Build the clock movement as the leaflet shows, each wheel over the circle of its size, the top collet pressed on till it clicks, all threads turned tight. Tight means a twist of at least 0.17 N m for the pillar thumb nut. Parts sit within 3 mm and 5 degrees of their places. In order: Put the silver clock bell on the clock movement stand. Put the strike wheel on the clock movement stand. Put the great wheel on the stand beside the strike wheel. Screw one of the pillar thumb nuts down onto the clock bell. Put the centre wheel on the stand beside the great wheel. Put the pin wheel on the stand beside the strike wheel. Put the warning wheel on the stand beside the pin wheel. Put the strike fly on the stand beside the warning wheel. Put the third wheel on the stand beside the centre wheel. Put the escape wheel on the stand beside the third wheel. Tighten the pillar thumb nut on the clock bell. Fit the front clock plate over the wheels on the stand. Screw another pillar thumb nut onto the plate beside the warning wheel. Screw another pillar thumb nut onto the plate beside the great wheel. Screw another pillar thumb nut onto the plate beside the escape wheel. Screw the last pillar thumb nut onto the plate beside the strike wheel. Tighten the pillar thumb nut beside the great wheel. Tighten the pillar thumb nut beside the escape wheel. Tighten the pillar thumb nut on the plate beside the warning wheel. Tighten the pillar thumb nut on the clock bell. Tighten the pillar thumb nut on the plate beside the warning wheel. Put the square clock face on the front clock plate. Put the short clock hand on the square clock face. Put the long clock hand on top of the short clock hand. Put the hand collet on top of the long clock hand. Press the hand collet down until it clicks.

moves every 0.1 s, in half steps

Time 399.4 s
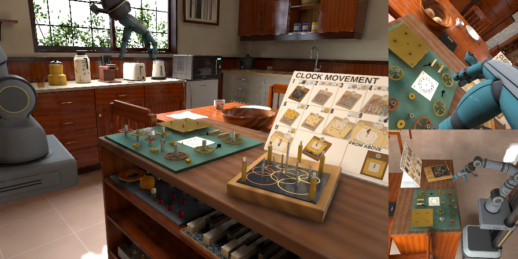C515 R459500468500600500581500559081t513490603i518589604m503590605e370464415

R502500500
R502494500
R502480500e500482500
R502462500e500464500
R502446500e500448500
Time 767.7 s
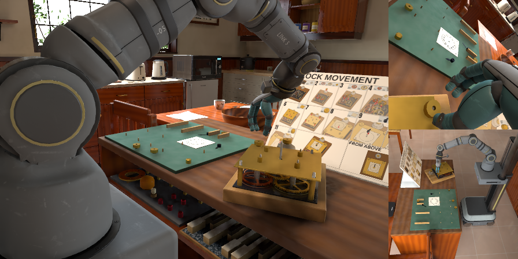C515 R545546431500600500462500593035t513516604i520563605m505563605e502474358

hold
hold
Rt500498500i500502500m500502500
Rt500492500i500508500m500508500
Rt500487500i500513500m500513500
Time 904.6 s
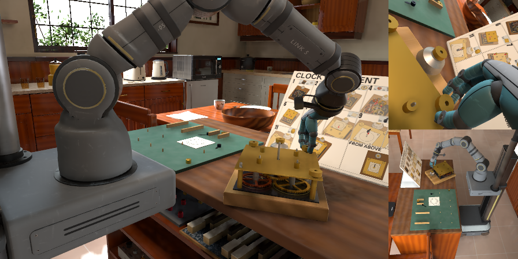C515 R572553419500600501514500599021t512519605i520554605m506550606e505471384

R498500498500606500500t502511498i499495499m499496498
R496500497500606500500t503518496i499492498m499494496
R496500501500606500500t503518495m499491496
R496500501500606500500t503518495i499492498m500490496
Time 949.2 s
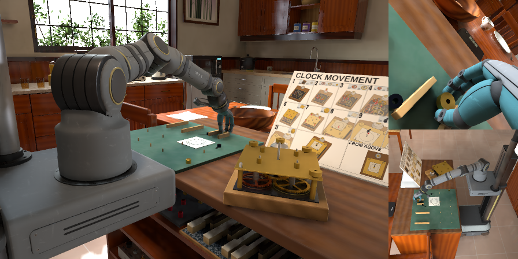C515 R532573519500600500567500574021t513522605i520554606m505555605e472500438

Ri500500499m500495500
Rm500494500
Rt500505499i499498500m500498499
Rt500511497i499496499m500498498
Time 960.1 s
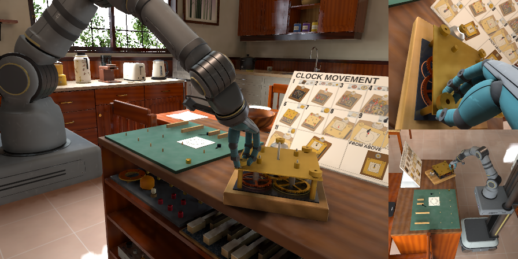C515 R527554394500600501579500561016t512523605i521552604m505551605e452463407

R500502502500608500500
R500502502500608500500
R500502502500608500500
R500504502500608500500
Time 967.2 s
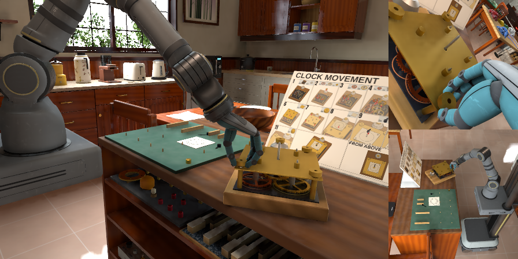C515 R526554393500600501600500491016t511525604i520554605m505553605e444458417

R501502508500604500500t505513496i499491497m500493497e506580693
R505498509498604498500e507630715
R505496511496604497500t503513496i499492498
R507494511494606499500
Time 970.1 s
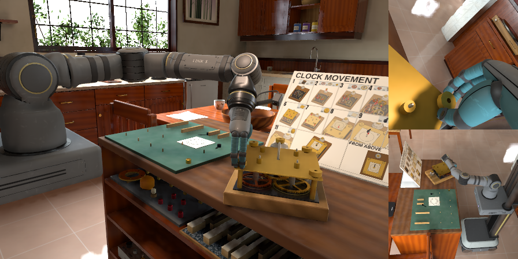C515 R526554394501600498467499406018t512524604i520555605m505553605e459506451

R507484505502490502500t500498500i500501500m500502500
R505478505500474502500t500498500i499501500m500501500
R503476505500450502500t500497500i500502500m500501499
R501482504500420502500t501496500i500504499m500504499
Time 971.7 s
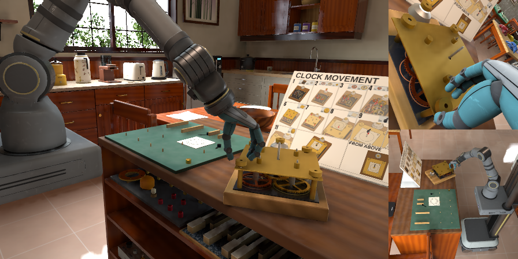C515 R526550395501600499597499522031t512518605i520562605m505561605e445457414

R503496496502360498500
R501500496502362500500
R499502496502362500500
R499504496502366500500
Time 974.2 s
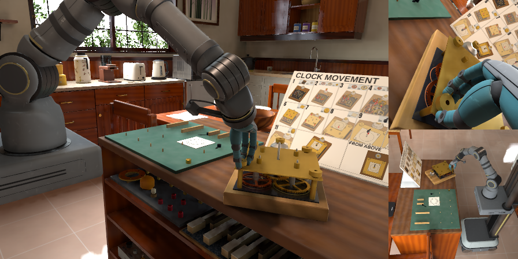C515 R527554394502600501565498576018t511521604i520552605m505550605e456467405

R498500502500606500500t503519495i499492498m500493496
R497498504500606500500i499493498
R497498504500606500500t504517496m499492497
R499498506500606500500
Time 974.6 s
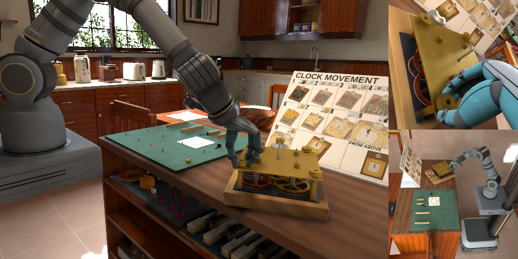C515 R527554394502600501594498534016t510522604i520552605m505550605e448460411

R497500506500604502500
R499502506500604502500
R499504506500604502500
R501502506498602500500e506582693
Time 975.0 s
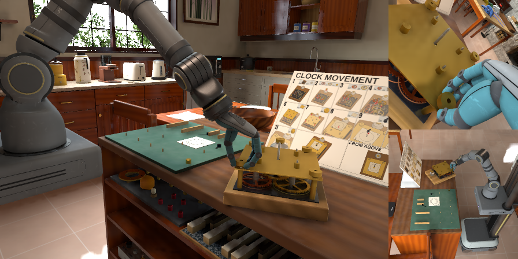C515 R526554393500600501596500470016t511524604i520553605m505550605e445458422

R501500508496602499500
R503496508496602499500
R505496509496604499500
R505496509496606499500
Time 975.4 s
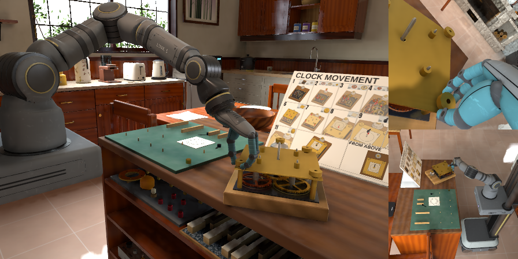C515 R526554393500600500565500424016t511523604i520553605m505551605e446479452

R505498509496608499500
R505498509496608501500
R505498509496608501500
R505498507498606502500e558572464
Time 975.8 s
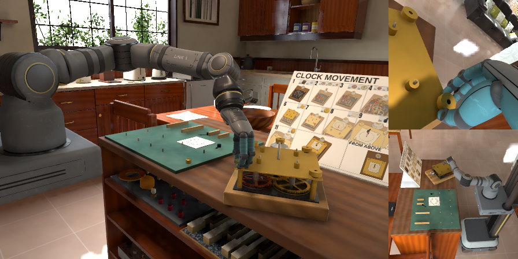C515 R526554394500600499520499402016t510524604i520553605m504551606e451500458

R503498506498596502500
R503500505498582502500
R503498505498556502500
hold
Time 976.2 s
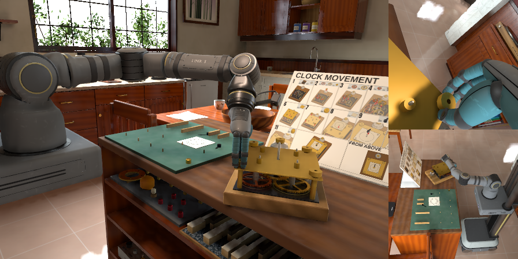C515 R526554394499600498470498404016t510524604i520553605m504552606e459506451

hold
R505498505500504502500
hold
hold
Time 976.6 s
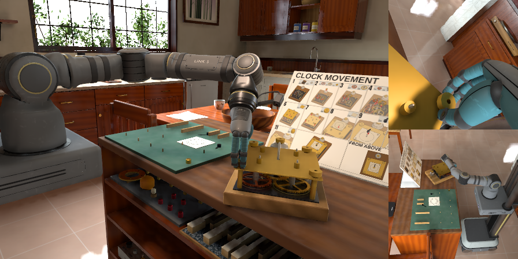C515 R526554394499600498467498406016t510524604i520553605m504552606e460506450

hold
R502500500500500500500t506515496m500489495
hold
hold
hold
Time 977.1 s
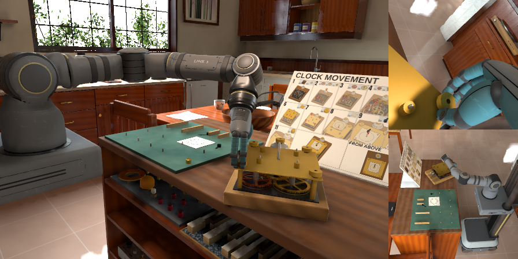C515 R526554394499600498466498406016t512523605i520553605m505551606e460506450

Rt504515496m500491496
R506498503500498502500t502507498i499496499m500496498
R507496505500496502500t499500500i500501500m500501500
R507488505500492502500t500499500
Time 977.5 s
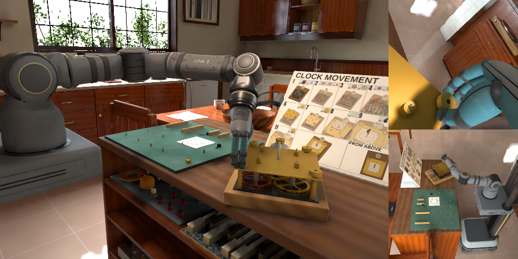C515 R526554394499600498467498406018t511523605i520555605m504553606e460506450

R505480505500484502500t500498500i500501500m500501500
R504478503500462500500t501497500i500501500m500501499
R502480502500436500500t501496500i500503500m500501499
R499486504500406500500t501495500i500507500m500507499
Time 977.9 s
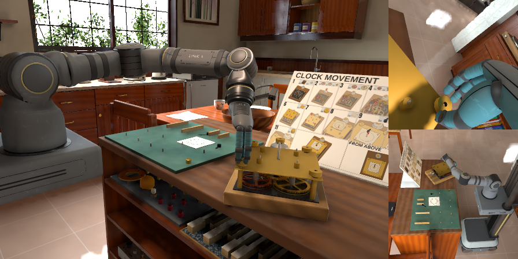C515 R527551394500600499488499401024t512520605i520557606m504555606e457504453

R500492502500384502500t501497500i500505500m501508499e431438549
R498496500498372502500m501505500e433410529
R498500498498366500500m501501500
R499502496498366500500
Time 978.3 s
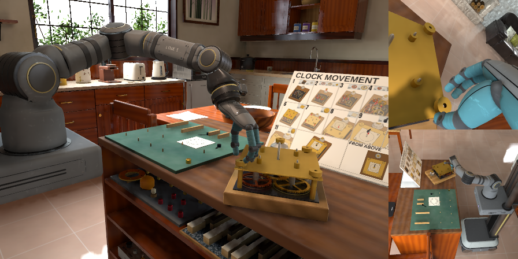C515 R527550395500600500546500411032t512517605i520561606m505562606e447491458

R497504495498368500500
R498504498496372499500
R500496500494376497500e480354281
R504486503495374495500
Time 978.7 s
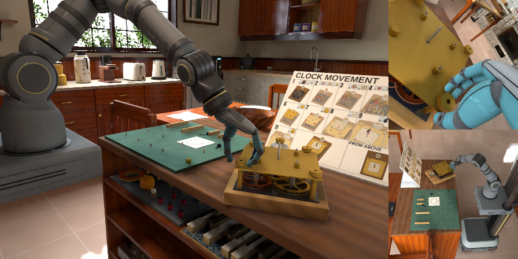C515 R526553394499600499595501470031t512517605i520561606m505561606e444462433

R506478501495370493500
R508480499497364494500
R508486499501362494500
R506494499503360496500
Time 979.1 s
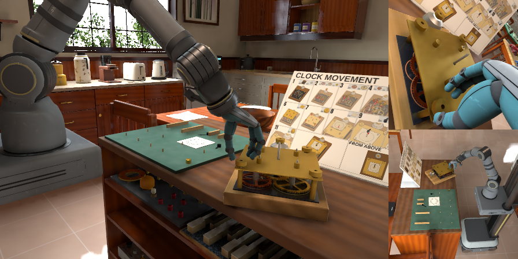C515 R527550395502600498592499540031t512517605i520561606m506561606e445458412

R502498498502362498500
R498500498502362500500
R496502497502362500500e578582458
R496506497502372502500
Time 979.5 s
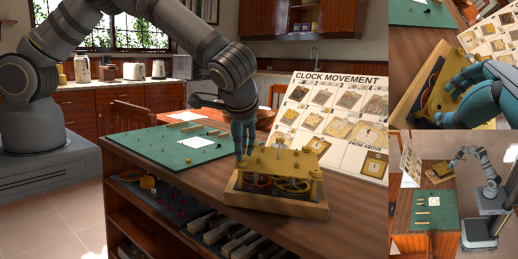C515 R527550395504600501539498592031t512517605i520561606m506561606e456467405

R496510497502386502500
R496516497500414502500
R498522500500442500500
R498522500500470500500
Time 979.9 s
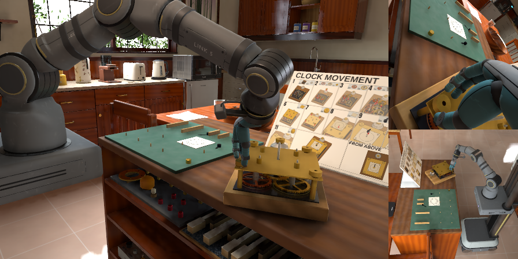C515 R527552394503600502493498600031t512517605i520561606m506561606e465479400

hold
hold
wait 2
Rt500504500i500496500m500496500
Rt500506500i500494500m500494500
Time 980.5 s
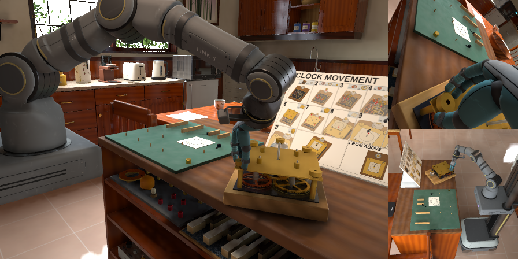C515 R527554394502600502490498599030t512518605i520561606m505561606e466481400

R502500502500502500500
R502500502500506500500t500505500i500494500m500494500
R500500502500522500500t500499500i500494500m500494500
R500500502500544500500t500499500i500494500m500494500
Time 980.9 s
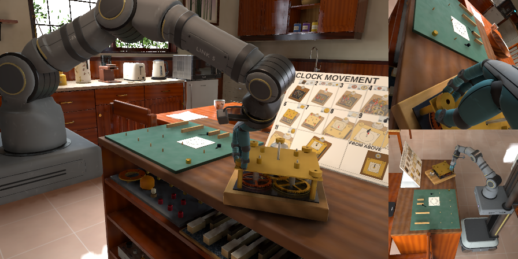C515 R527554394502600502493498600020t513521605i521554606m506553606e465480400

R500498502500570500500i499499499
R500500500500588500500t501510498i499497499m500498499
R500498500500600500500t502516496i498495498m500497497
R500498500500604500500t502516496i499494498
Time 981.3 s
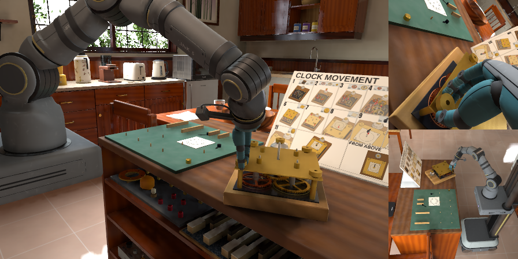C515 R527554394503600501534498594017t511522605i520552605m506551605e460471403

R499498504500606500500t503515496i499494498m499496498e446440539
R499498504500606500500t504516496i499493498m499495498
R499498504500606500500t505518495i499492498m499494498
R499498504500606500500
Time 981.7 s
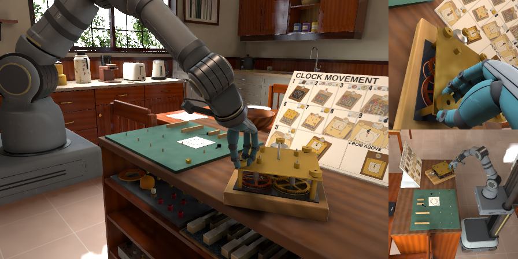C515 R527554394503600499580498560016t510522604i520552605m505550605e451462408

R499498506500606500500
R499498506500606500500
R499500506500604502500
R499502508500602502500
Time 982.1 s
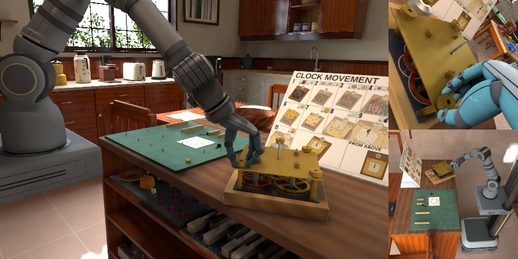C515 R527554394502600498600499506016t510523604i521552606m505551605e445458414

R499504508500600500500
R501502506498600500500
R503500506498602500500t507515495m500492496
R505498509496604499500t504515495i498491497
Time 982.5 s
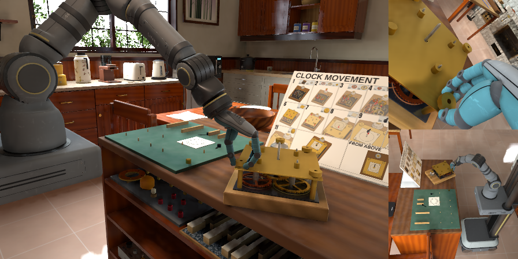C515 R526554394500600499588500453015t510524604i521552606m505552605e445466438

R505498509496606499500
R505496509496606499500e516676603
R505496509496606501500e527654554
R505496509496606501500
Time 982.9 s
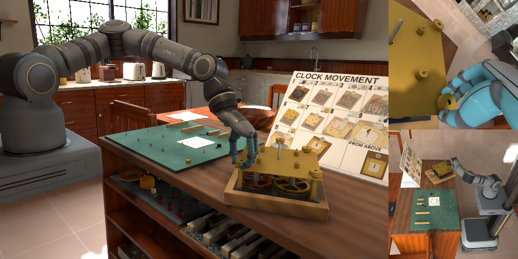C515 R526554394499600499549499413016t508524604i521552605m505552605e447492458

R505498509496608501500
R505498507498606502500t507515496
R505498507498598502500
R505498507498584502500
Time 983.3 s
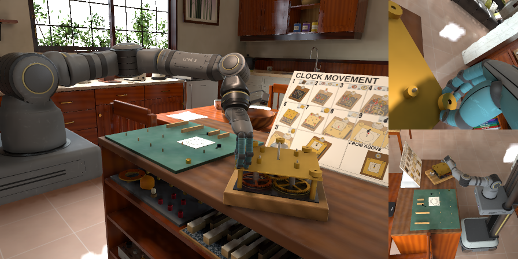C515 R526554394498600499494499400015t508525604i521552606m505553605e456504454

R503498506498560502500
hold
hold
R505498505
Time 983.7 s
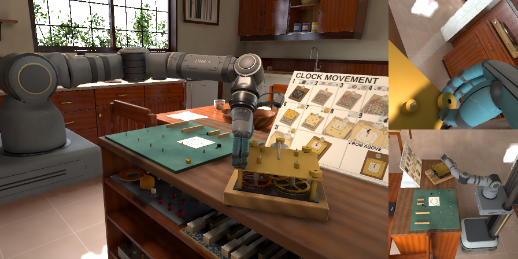C515 R526554394497600498468498405016t509525604i521553606m505553605e460506449

hold
Rt507514496
R502500500500500500500
hold
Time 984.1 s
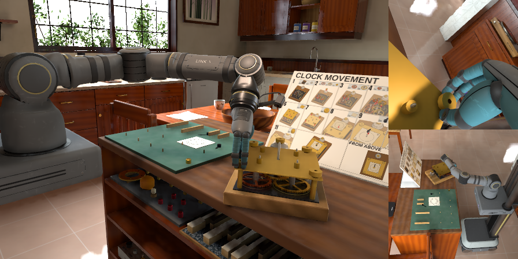C515 R526554394497600498467498405016t509525604i521553606m505553605e461506449

hold
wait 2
R502500500500500500500
hold
hold
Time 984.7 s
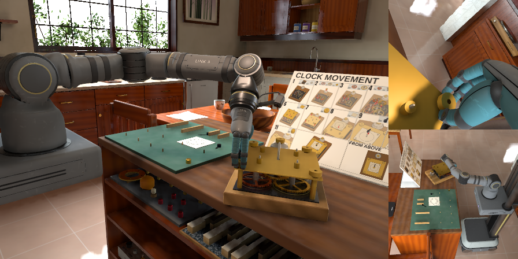C515 R526554394498600499467498406016t509524604i521553606m505552605e460506449

R502500500
Rt505510497i498494498m500495498
R505498505500498502500t501502500i500499500m500499500
R507494507500496502500t500499500i500501500m500501500
R507484507500492502500t500499500i500502500m500502500
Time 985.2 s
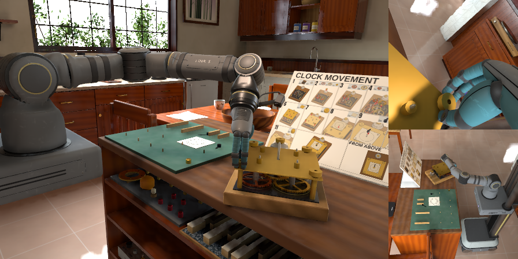C515 R526554394498600498467498406018t509523604i521554606m505553606e460506449

R505478505500478502500t500498500i500502500m500502500
R503476505500456502500t500497500i500502500m500501499
R501480504500428502500t501494500i500507499m500505499
R499488504500400500500t502496500i499506499m500505499e436454556
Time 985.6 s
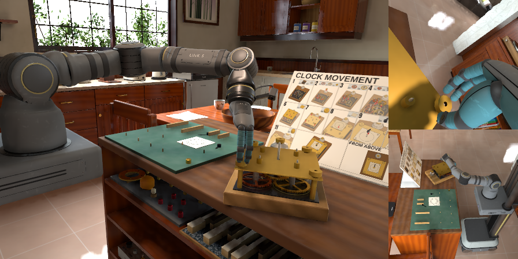C515 R527551394498600498486498401024t509520604i521557606m505557605e457503453

R498494502500380500500t503497500e429432549
R496498499500368500500i499501500
R496500497498366500500
R496502497498366500500t501500500
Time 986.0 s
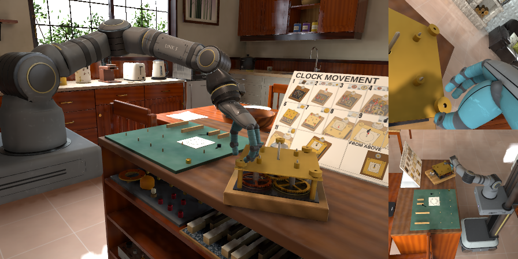C515 R527550395499600499559500419032t512518604i520561605m505562605e447489457

R496504497498370500500
R498502498496374501500
R500496500494376501500
R504486503492378499500e484418306
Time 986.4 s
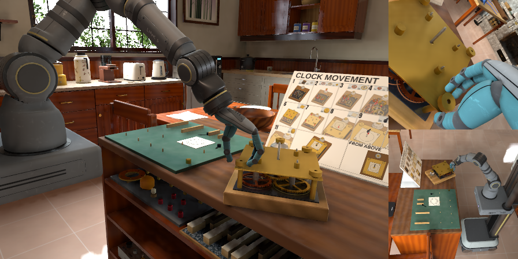C515 R526553395497600497597502474032t512518604i520561605m505562605e444461431

R506480501495378495500e492462352
R506482501499374496500
R506488499501370496500
R504494499503364496500
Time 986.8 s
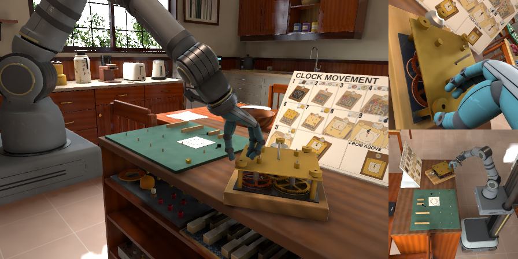C515 R526550395501600494595501532032t512518604i520561605m505562605e444457411

R502498498502362498500
R500500498502362500500
R499502496502362500500
R497506495502372502500
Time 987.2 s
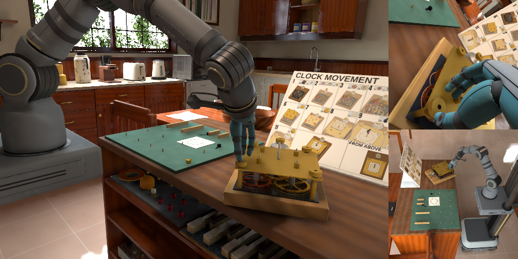C515 R527550395506600498539500592032t512518604i520561605m505562605e454465403

R497510495502386502500
R498516498502414502500
R498522500502444500500
R500522502500470500500
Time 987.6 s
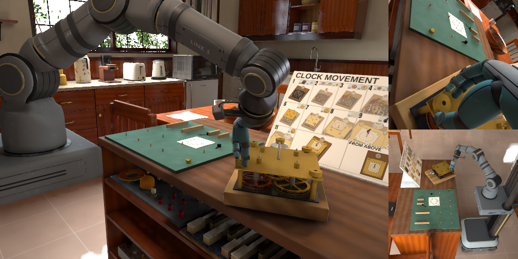C515 R527553394505600501493499600032t512518604i520561605m505562605e463477398

R500516502500486500500
hold
hold
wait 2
Rt500504500i500495500m500496500
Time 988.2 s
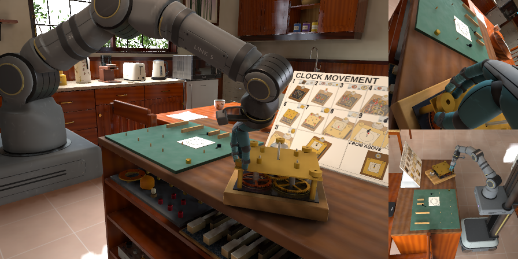C515 R527554394505600501489499599032t512518604i520561605m505562605e464479398

R500498500500502500500
Rt500504500i500495500m500496500
R500498500500506500500t500501500i500495500m500496500
R500500502500524500500t500499500i500495500m500496500
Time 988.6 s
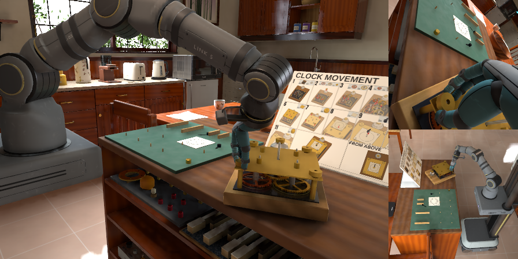C515 R527554394505600501490499600024t512520604i520556605m505557605e464479398

R500500502500544500500i500495500m500496500
R500498502500570500500i500501500m500496500
R500500502500588500500i500501500m501496500e460440527
R502500502500600500500m501496500
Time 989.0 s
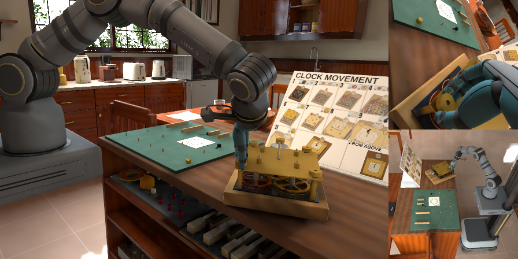C515 R527554394505600500515499599022t512519604i520554606m505553605e460472400

R500500502500604500500m500496500
R500498500500606500500m500495500
R500500500500606500500t501504500i500499500m500499500
R500500500500606500500t502511498i499495499m500496498
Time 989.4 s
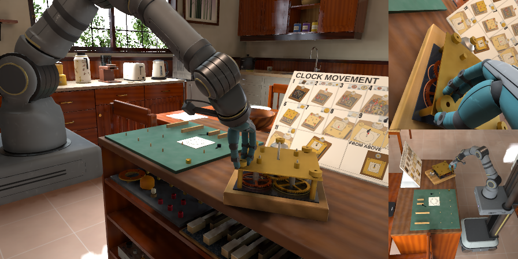C515 R527554395504600497571499571022t512518605i520554605m506551606e452463405

R498500500498606502500t502517496i499492498m499493496
R498500502498606502500t503518496m499492496
R499500504498604502500t503517496i499493498m499490496
R499502504500604500500t504516496
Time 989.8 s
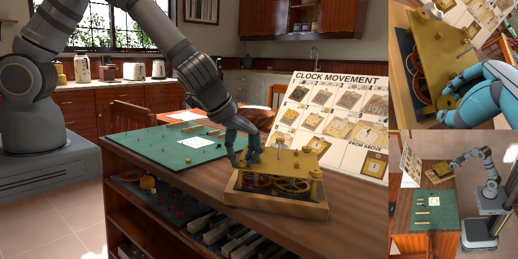C515 R527554394501600495598500520016t510522604i520552605m505551606e445458411

R499504504500602500500m499489495
R499504504500602500500i499492498
R499504504498604500500
R501500504496604501500m500491496
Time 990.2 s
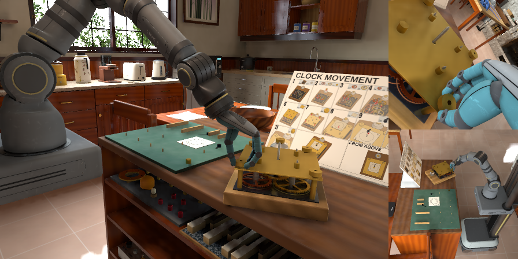C515 R527554394498600497594501465016t510523604i521551605m504551605e445462431

R501498506494606501500e508676691
R501498506494606501500
R503498506496606501500
R503498506496606501500
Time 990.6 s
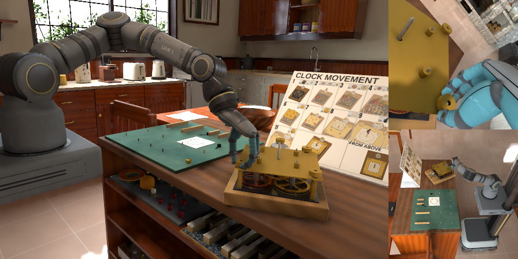C515 R527554393496600498559500419016t510523604i521552605m505551606e447487456

R503500506498606502500
R501500506498606502500e551586479
R501500506498606502500
R501500506497596504500
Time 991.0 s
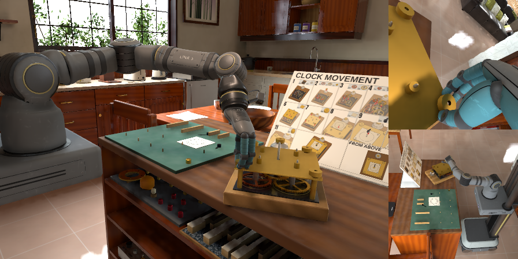C515 R527554394496600500506500400016t509523604i521552606m505552606e454502455

R501500506497584504500
R501500506499558504500
Ri498491497m500488495
hold
